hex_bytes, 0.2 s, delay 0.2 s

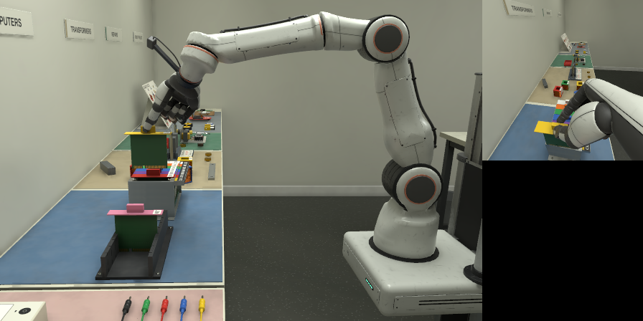R -250 209 1155, -59 81 3, 7 1 100, 0, tips 21 53 177, 23 78 179, 9 64 89, -14 61 79, -31 60 72. Camera 492, 0 26 97, 100 -2 0

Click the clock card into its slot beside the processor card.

7D081D84C800800800FFF800800800800800800800800800800800800800800800
